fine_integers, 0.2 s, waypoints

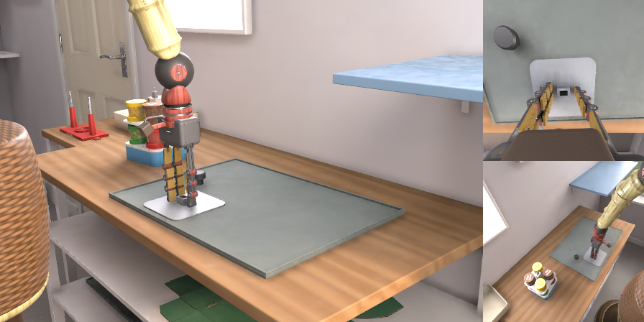R 465 -163 834, 0 1 -100, 0 -100 -1, 48. Base. Camera -173 -1149 1259, 61 74 -29, 76 -64 -4
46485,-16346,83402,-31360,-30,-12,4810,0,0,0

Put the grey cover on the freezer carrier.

46452,-16379,83352,-31376,-26,-83,4541,24,-12,2
